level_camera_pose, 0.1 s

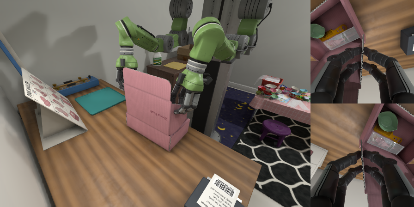R -133 296 598, -4 96 -26, 98 -2 -21, 0, tips 18 -6 146, 18 7 147, -18 9 146, -18 -4 146. L 86 297 420, -25 96 -9, 40 2 -92, 0, tips 18 6 146, 18 -6 146, -18 -7 147, -18 5 145. Base. Camera 1287, 0 54 84, 100 1 0
R467574400496596474598498479000t500500500i500500500m500500500r500500500 L522574355475596491540502408000t500500500i500500500m500500500r500500500 B500500500

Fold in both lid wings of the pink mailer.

R468574399492596474593498462000t500523486i500466477m500466478r500530480 L521574356477596487555502416000t500477486i500531479m500535477r500470480
